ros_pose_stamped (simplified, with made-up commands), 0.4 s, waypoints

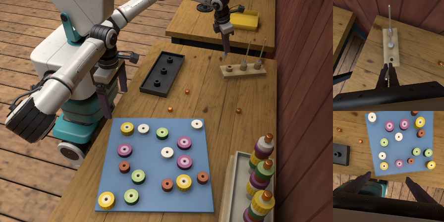R 262 -156 219, 0 0 -100, 0 -100 0, 128. L 596 398 143, 25 14 -96, 48 -88 0, 5. Base. Camera 617 -733 870, -19 65 -73, 96 28 0
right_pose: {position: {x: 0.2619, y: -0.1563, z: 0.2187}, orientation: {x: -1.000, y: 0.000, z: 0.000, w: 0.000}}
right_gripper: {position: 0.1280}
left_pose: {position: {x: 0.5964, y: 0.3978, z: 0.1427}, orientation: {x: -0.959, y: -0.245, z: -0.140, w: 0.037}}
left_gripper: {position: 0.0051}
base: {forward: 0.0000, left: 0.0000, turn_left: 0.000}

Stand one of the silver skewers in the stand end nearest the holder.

right_pose: {position: {x: 0.2618, y: -0.1561, z: 0.2188}, orientation: {x: -1.000, y: 0.000, z: 0.000, w: 0.000}}
left_pose: {position: {x: 0.4465, y: 0.3982, z: 0.1468}, orientation: {x: -0.891, y: -0.431, z: -0.129, w: 0.060}}
left_gripper: {position: 0.0001}
base: {forward: -0.0001, left: 0.0001, turn_left: 0.000}
